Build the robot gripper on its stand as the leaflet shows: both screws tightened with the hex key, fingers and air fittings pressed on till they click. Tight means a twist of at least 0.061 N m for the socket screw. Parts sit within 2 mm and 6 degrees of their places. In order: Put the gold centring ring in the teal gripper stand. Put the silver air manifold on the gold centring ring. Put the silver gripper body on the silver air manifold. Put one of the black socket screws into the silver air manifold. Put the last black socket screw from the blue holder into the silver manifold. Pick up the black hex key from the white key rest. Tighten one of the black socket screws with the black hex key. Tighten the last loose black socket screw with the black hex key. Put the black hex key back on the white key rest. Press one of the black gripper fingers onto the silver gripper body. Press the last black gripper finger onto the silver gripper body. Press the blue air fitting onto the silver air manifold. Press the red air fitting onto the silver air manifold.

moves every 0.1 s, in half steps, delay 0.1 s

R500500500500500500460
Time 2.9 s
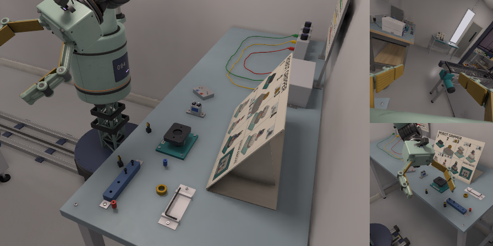C538 R401573391434540436425473561176e436436498

R506504499498506496460
R513510498493516489460
R528524493485532474500
R541534490477550460460
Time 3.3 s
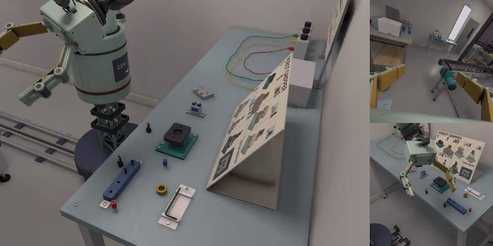C538 R402574391431541440429480567160e437437497

R552544488472562450460
R554546489470568446460
R553546490470572446460
R552544488471572447460
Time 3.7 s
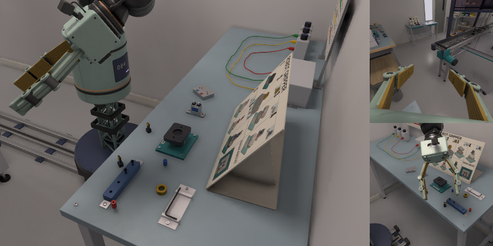C538 R413583388426556463467518593115e444444490

R552544488474572447460
R551544489477574446460
R550544488479576447473
R550544488481576446500
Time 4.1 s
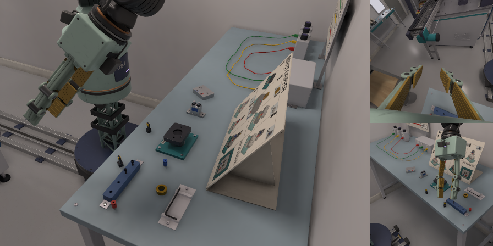C538 R424593386437577488529538588057e445451481

R551544489486578447500
R551544489490580447500
R552546488496582449500
R551544489501584449500
